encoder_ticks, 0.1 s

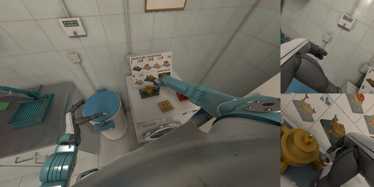R joints 36 37 -45 49 37 -29 25, 549 -429 62, 4 -1 -100, 98 -19 4, 54, tips 15 0 125, 15 94 125, 6 43 74. L joints -17 14 -23 136 -13 -36 90, 388 79 334, 54 -77 -33, -84 -54 -12, 96, tips 15 12 123, 21 -106 124, 4 -106 125. Torso joints 524. Base. Camera 86 -33 725, 56 -27 -78, -44 -90 0
2453,2468,1534,2602,2474,1716,2338,54,15,0,125,15,94,125,6,43,74,1850,2210,1787,3598,1901,1636,3073,96,15,12,123,21,-106,124,4,-106,125,524,0,0,2048

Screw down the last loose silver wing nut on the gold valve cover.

2408,2503,1555,2698,2423,1690,2404,54,16,0,124,15,94,125,6,44,73,1850,2209,1787,3598,1900,1636,3073,96,15,12,123,21,-106,124,4,-106,125,524,0,0,2048
